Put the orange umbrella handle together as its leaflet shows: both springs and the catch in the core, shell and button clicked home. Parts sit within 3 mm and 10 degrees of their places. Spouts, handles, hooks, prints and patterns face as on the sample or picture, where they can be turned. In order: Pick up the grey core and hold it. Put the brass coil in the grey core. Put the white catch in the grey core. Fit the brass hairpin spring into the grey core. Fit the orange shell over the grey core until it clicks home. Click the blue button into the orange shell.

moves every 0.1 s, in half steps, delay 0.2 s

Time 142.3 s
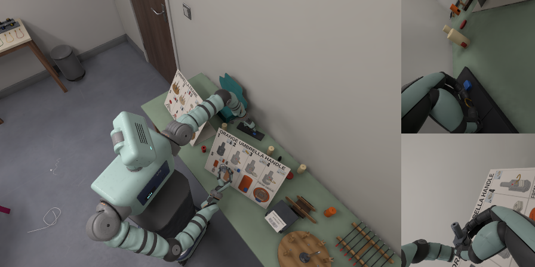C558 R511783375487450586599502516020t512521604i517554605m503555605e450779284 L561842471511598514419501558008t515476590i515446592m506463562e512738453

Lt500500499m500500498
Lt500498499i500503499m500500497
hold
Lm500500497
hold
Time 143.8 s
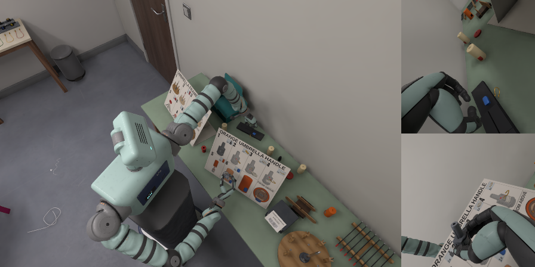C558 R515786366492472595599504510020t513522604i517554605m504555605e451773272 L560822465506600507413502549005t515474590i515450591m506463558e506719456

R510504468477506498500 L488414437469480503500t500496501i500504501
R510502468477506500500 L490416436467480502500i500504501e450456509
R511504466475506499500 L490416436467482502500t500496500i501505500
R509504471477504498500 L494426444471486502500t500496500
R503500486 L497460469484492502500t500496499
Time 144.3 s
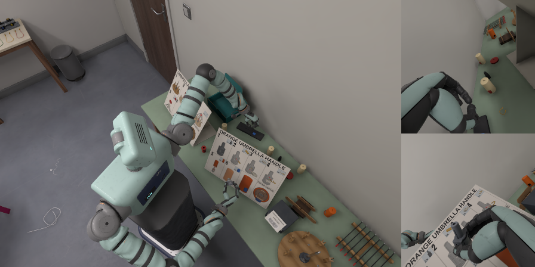C558 R519789357496495600600505504020t513522604i517554605m504555605e451767263 L557799448503598481405509529000t515470591i516454592m506463562e492701460

R500498496 Lt500496500
L498498499t500496499
Lt500498499i500503498m500500499
Lt500498498m500500497
hold
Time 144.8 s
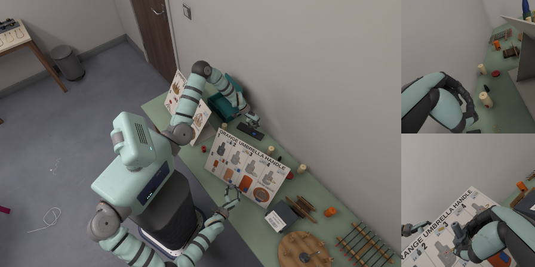C558 R520790354497502600600504502020t513522604i517554605m504555605e451764260 L557792442503596472403510523000t515466591i517457592m506463562e487697460

L498502499t500500499i500501499
L503516499504498500500t500505500i499494500m500500501
L507536498508494501500t500511501i498487500
L511554498511490500500t500512500i498485500m500500503
L516566498513490501500t500509500m499500502
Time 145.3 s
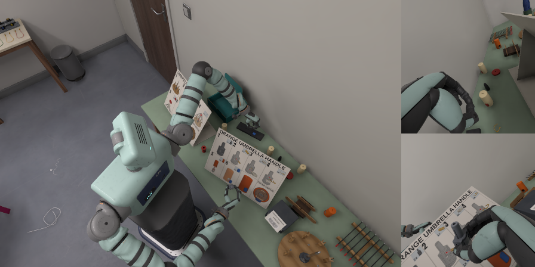C558 R520790354497502600600504502020t513522604i517554605m504555605e451764260 L557795442503596474403509522000t514469590i516455591m506463560e488698460

L516572498513490501500
L516572498515488499500
L518572498517488500500
L517572500517488500500
L515572501515488499500e556556470
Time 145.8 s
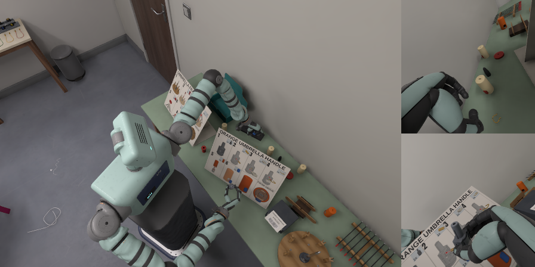C558 R520790354497502600600504502020t513522604i517554605m504555605e451764260 L562816441505599485401507513014t514479590i514442592m505463562e500709458

L513564501513490501500e548552469
L508554501511492500500e542546469
L509538499509492499500e531538475
L504526500e520526482
L500514500503498499500e513516488
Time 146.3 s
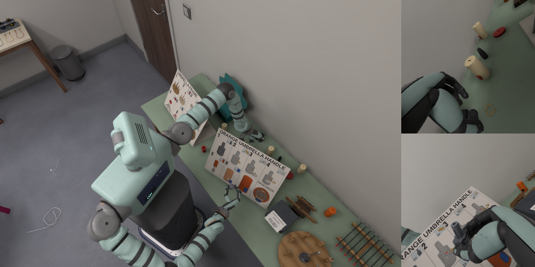C558 R520790354497502600600504502020t513522604i517554605m504555605e451764260 L567834442504600497400505505014t514479590i514441592m505463562e515722450

Le507508494
hold
hold
hold
L499508497
L500522496
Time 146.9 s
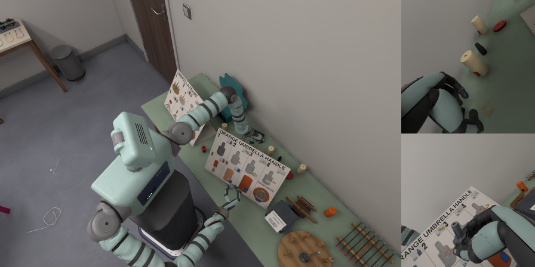C558 R520790354497502600600504502020t513522604i517554605m504555605e451764260 L567837442505600499400505503014t514479590i514441592m505463562e517726447

L498530493
L500530494500498500500
L500524496
L496516499
L498510499
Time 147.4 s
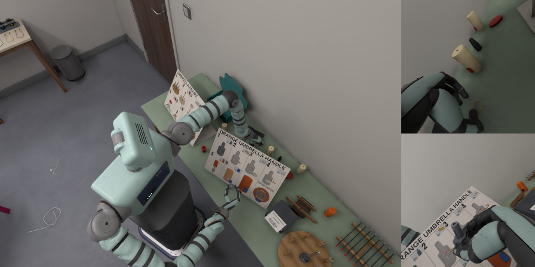C558 R520790354497502600600504502020t513522604i517554605m504555605e451764260 L568844441505600499400505503014t514479590i514441592m505463562e520732445

L498506499
hold
hold
Lt500501501
hold
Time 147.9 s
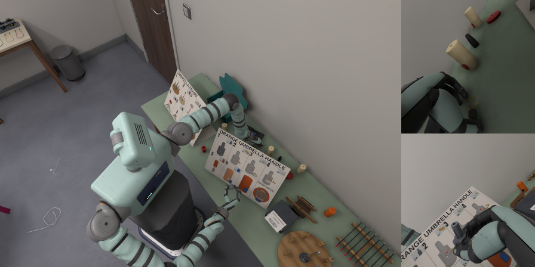C558 R520790354497502600600504502020t513522604i517554605m504555605e451764260 L568847441505600499400505502014t514479590i514441591m505463562e521735443

Lt500498501i500503500
Lt500496501i500505500
L500498500
Li500505500
Li500505500
Lt500498500
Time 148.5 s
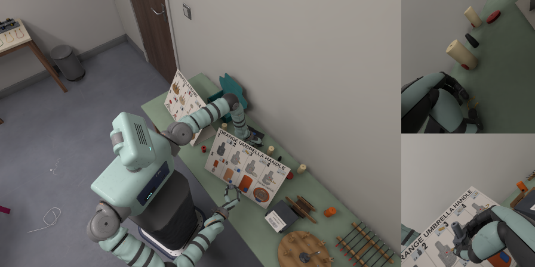C558 R520790354497502600600504502020t513522604i517554605m504555605e451764260 L568847441504600499400504502010t514477590i514445591m505463562e521735443

Lt500498500i500505500
Lt500500501i500501500
Lt500499500i500502499m500500499
Lt501497499i501504498m501500497
hold
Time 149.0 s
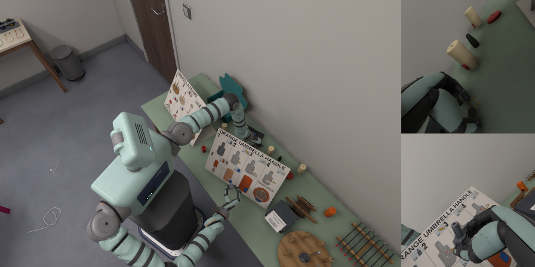C558 R520790354497502600600504502020t513522604i517554605m504555605e451764260 L568847441505600499400505502007t514476590i515449592m505463562e521735443

Lt501497499i501505498m500500497
Lm500500497
hold
L498494499m500500497
L498490499
L498484499
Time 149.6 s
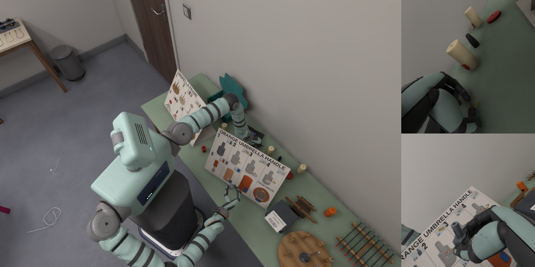C558 R520790354497502600600504502020t513522604i517554605m504555605e451764260 L568847441505600499400505502007t514475590i515449592m505463558e520735443

L496480499t500496498m500499498
L496480499
L498480499
L496480500
L496482499
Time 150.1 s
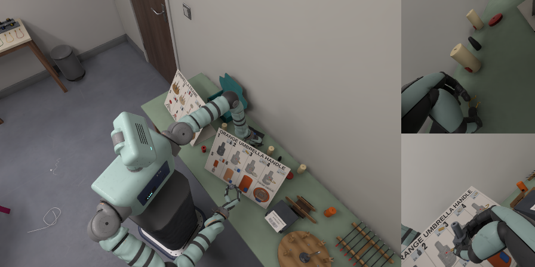C558 R520790354497502600600504502020t513522604i517554605m504555605e451764260 L568843441505600499400505502007t515475591i515449592m505462555e520732445

L498486499
hold
L498496499
hold
R498498499 L498494499
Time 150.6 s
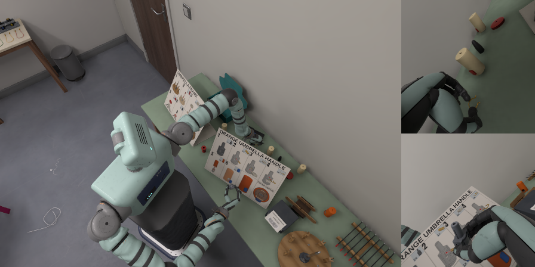C558 R520790354497502600600504502020t513522604i517554605m504555605e451764260 L568840441505600499400505502007t515475591i515449592m505462554e519729446

R500508496496502500500 L498482499
R500518489494506500500 L496466499
R501526485492508499500 L498450499500502500500
R504532484489510500500 L501440498500506500500
R505536482489510500500 L508430495500514500500
R505534482489510500500t503519494m499496499 L516424491499520502500
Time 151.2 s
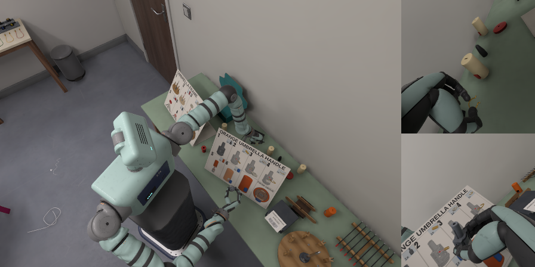C558 R521794352501506600600504499020t513522604i517554605m504555605e449767260 L568834441505600499400505503007t515475591i515449592m505462554e516723448

R506534483487510499500 L520420488499524502500
R506536485489510500500 L518420486500526500500
R503530486491510501500 L515430482500522500500
R502522488491508501500 L512444481500518500500
R502520488493506502500 L509448478498518499500
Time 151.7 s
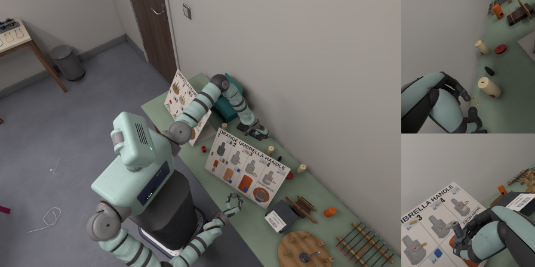C558 R524805348510517598599504489020t513522604i517555605m503555605e444774262 L573814438504600498402504522007t515475591i515449592m505462554e507712455

R503524486491508501500 L508440473500518500500
R504530484489510500500 L510426468500518500500
R504534484489510500500 L508420462499516502500
R506536485489510500500 L505422459499514502500
R506536483489510500500t501519494 L499424457498510499500
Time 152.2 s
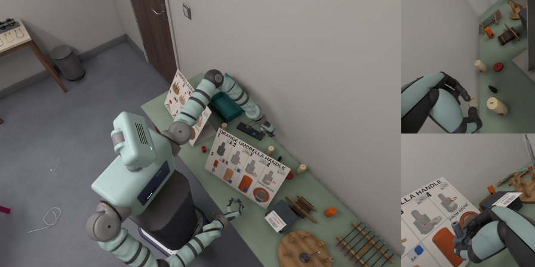C558 R526813344518525595598504481020t513522604i517555605m503555605e439782265 L577799433503600498408504539007t515475591i515449592m505462554e500708458

R506532483489510500500 L494426455498504499500e479494509
R503526486492508499500 L488434446497500501500
R501520492494506500500 L482440440497496501500
R500510496496504500500 L476448435499494502500
R499500497 L473456430499492502500
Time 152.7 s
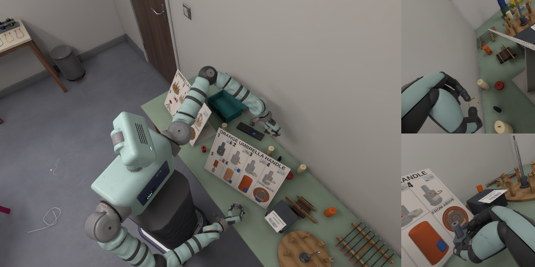C558 R528823339525534590596502472020t513522604i517555605m503555605e434788270 L577779420502600497411504546007t515475591i515449592m505462554e494705460

L473464425497492501500
L471470425497492501500
L469478424497492501500
L467484423497492501500
L465496423497494501500
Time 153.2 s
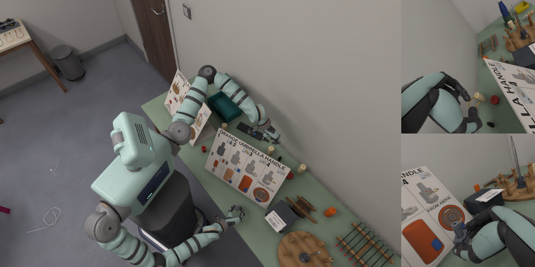C558 R528825339527536589596501471020t513522604i517555605m503556605e433790272 L570768401502600496408503539007t515475591i515449592m505462554e495703459

L463508424497494501500
L461520429497494501500
L460532437497494501500
L459544446497494501500
L460552453497494501500
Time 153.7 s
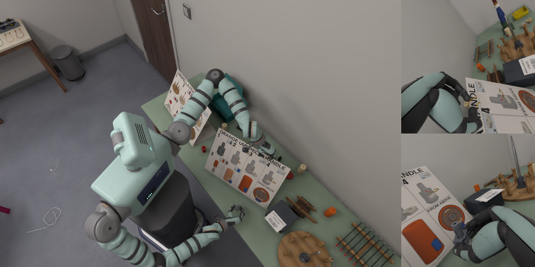C558 R528825339527536589596501471020t513522604i517555605m503556605e433790272 L561769380501600495406503533007t515475591i515449592m505462554e504706454

L461558457499494502500e548524465
L460560459500494500500e549526455
L464554465498494499500
L469546469498494499500
L477532476500494500500
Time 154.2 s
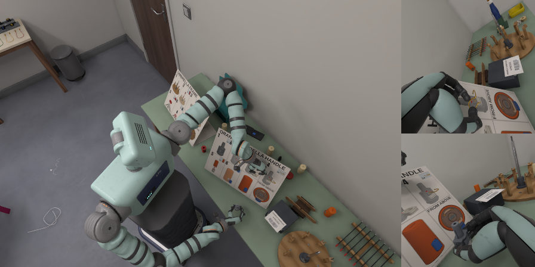C558 R528825339527536589596501471020t513522604i517555605m503556605e433790272 L551785367501600494404503528007t515475591i515449592m505462554e517712444

L482522485
L488510493
hold
hold
L498496499
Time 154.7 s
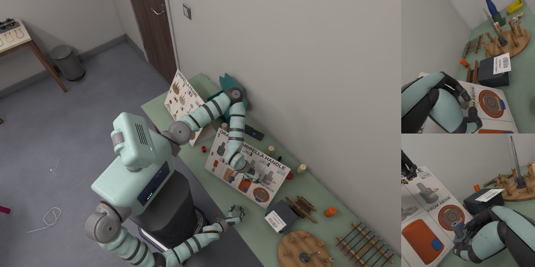C558 R528825339527536589596501471020t513522604i517555605m503556605e433790272 L545794362501600494403503524007t515475591i515449592m505462554e524718438

hold
L493506495
L488520493
L478540491
Rt501518494m500495498 L468558488500502500500
L464568482501504503500
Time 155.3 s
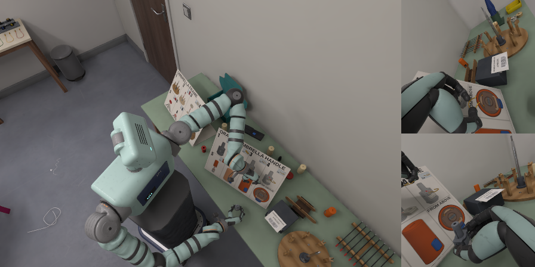C558 R528825339527536589596501471020t513522604i517555605m503556605e433790272 L544796361501600494403503524007t515475591i515449592m505462554e525720436

L462572481
L462568481500502500500t499496498i501504499
L466560476500502500500e513554460
L473544470500502500500e512544457
L478526464e509536459
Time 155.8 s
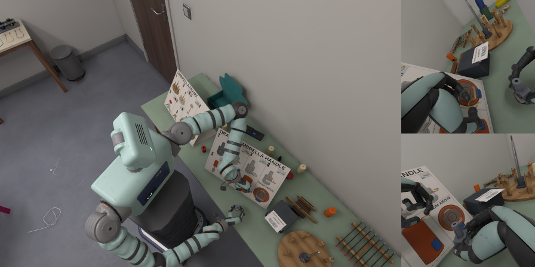C558 R528825339527536589596501471020t512522604i517554605m503555605e433790272 L536815357500600494403501526007t515475591i515449592m505462554e530735428

L485512466e508526467
L490506475e505516476
L493502485
hold
hold
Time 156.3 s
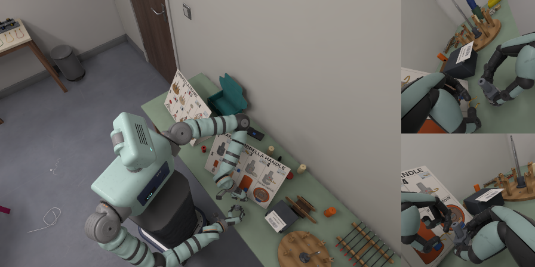C558 R528825339527536589596501471020t512522604i517554605m503555605e433790272 L531823348499600494404501527007t514475590i516449593m505462554e532744418

hold
L498498499498500499500
L497498497499498497500
L497498497497496497500
L497498497497494497500
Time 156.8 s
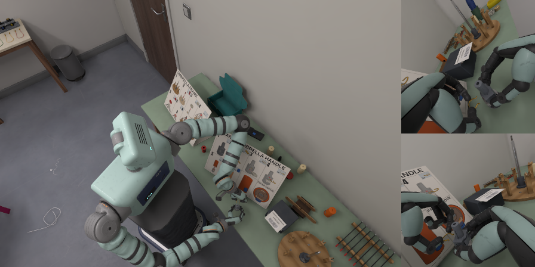C558 R528825339527536589596501471020t512522604i517554605m503555605e433790272 L531824348500600494404501527007t514475590i516449593m505462554e532744418

L496498499498494495500
L497496497498496495500
L495496496498496495500
L495498496497496497500
L497498497497496497500
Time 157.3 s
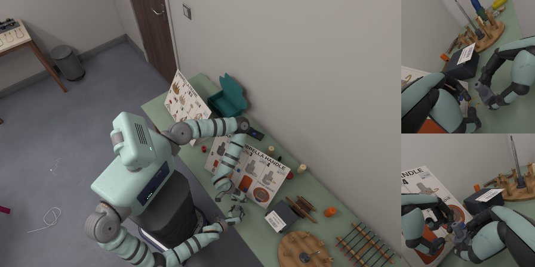C558 R528825339527536589596501471020t512522604i517554605m503555605e433790272 L531824347504600491403505523007t514475590i516449593m505462554e532747417

L497498497499496497500
hold
hold
hold
hold
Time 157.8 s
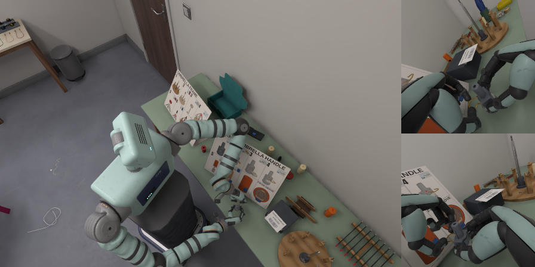C558 R528825339527536589596501471020t512522604i517554605m503555605e433790272 L530824346506599490402508519007t514475590i516449593m505462554e532749416

hold
L497496497
hold
L497496497t501497498i500505497
L497496497
L495498496
L495498496
L497496497
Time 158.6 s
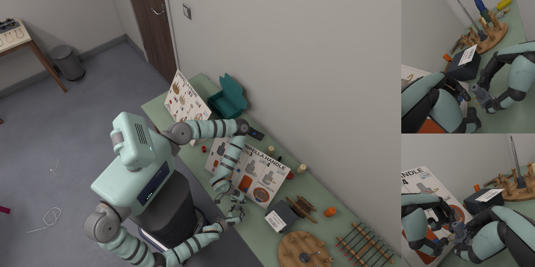C558 R528825339527536589596501471020t512522604i517554605m503555605e433790272 L530824345506599490402508519007t514475590i515449592m505462554e532749415

hold
hold
hold
L497498501
hold
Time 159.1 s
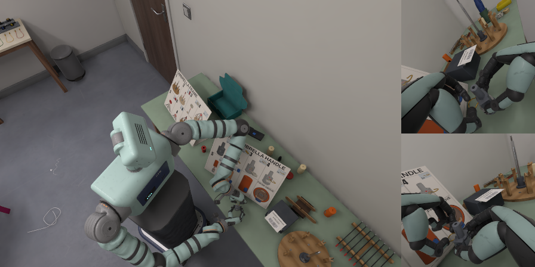C558 R528825339527536589596501471020t512522604i517554605m503555605e433790272 L530824345506599490402508519007t514475590i515449592m505462554e532750415

L497498501t501498499i501504498
Li501503498m500501501
Lm500501502
hold
Lm500500502
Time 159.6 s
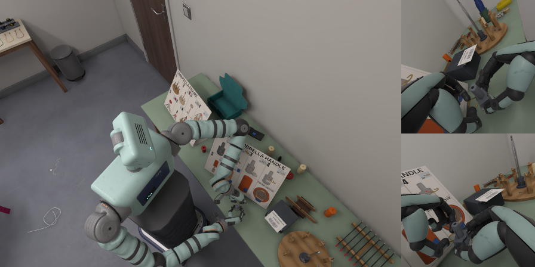C558 R528825339527536589596501471020t512522604i517554605m503555605e433790272 L530824345506599490402508519007t515475590i515449592m505462554e532750415

L497496497
hold
L497498497
L497498497
hold
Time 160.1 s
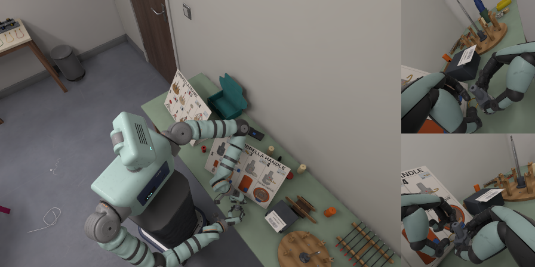C558 R528825339527536589596501471020t512522604i517554605m503555605e433790272 L530824345506599490402508519007t515475590i515449592m505463557e532750415

hold
L497496497
Li500504499
Lt500497499i500504498m500500499
L496498499
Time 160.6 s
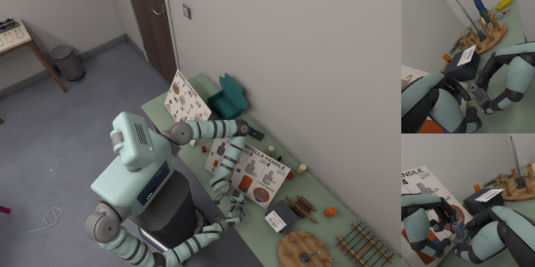C558 R528825339527536589596501471020t512522604i517554605m503556605e433790272 L530824344506599490402508519007t515475590i515448592m505463557e532750414

Lm500500498
L497496497
hold
hold
Li501505498
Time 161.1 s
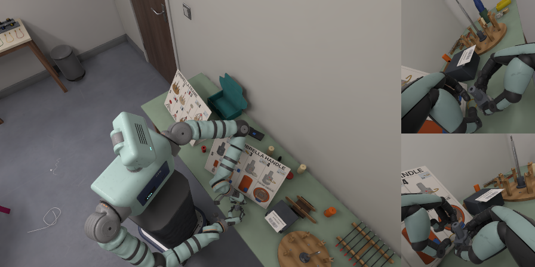C558 R528825339527536589596501471020t511522604i517554605m503556605e433790272 L530824344506599490402508519007t515475591i515448592m505463555e532750414

hold
Lt501496498m500500499
L498498499503500499500
L498498499506498500500
L497496497508498501500
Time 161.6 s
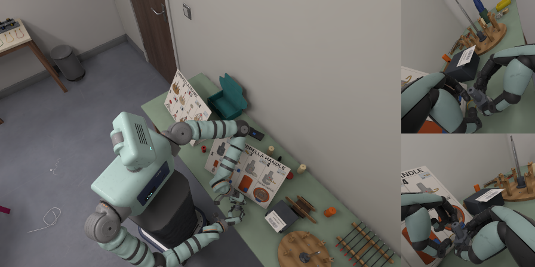C558 R528825339527536589596501471020t512522604i517554605m503556605e433790272 L530824344506599490402508519007t514476591i515449592m505463555e532750414

L497494497510498502500
L498496499510498502500
L498496499508498501500
hold
hold
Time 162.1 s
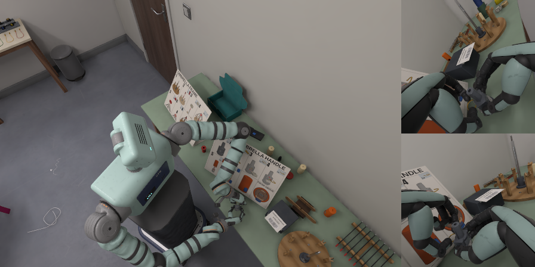C558 R528825339527536589596501471020t512522604i517554605m503556605e433790272 L530824344505600498402505518007t515476591i515449592m505463554e532750411

hold
L499496497
hold
L497496497
Le503496493
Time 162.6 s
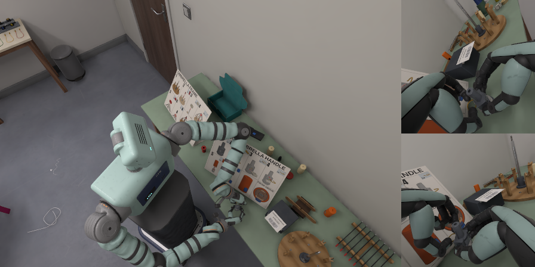C558 R528825339527536589596501471020t512522604i517554605m503556605e433790272 L530824344505600500402505518007t515476591i515449592m505463554e533750410

Rt503518495m501494498
hold
hold
hold
L497498497501500503500
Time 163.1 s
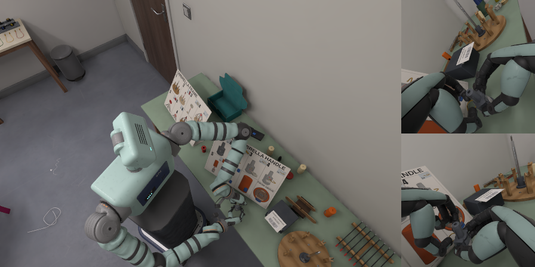C558 R528825339527536589596501471020t512522604i517554605m503556605e433790272 L530824344505600499402505518007t515476591i515449592m505463554e533750409

hold
hold
hold
hold
L499496502
